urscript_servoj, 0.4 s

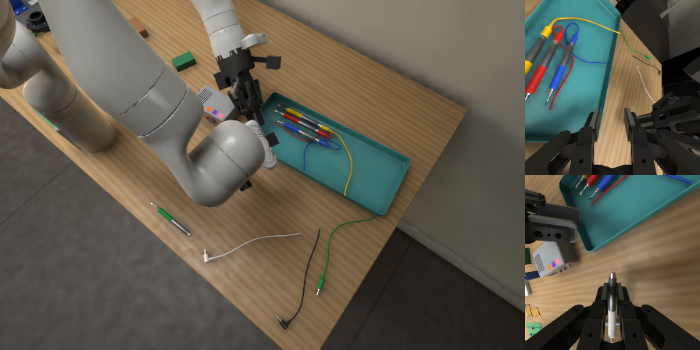R joints -44 42 -7 103 -20 56 -107, 414 -479 74, -2 46 -89, 36 -82 -43, 11. L joints 47 61 -18 70 -13 4 -20, 473 -386 95, 24 -71 -66, -37 -70 61, 34. Camera 456 -775 654, 3 40 -92, 99 -12 -2
servoj([-0.7612, 0.7275, -0.1180, 1.7891, -0.3412, 0.9751, -1.8616]) # right
rq_move(223) # right
servoj([0.8124, 1.0641, -0.3212, 1.2285, -0.2229, 0.0682, -0.3453]) # left
rq_move(154) # left

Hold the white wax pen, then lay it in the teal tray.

servoj([-0.8332, 0.7483, -0.1362, 1.8410, -0.6270, 0.8645, -2.0565]) # right
rq_move(255) # right
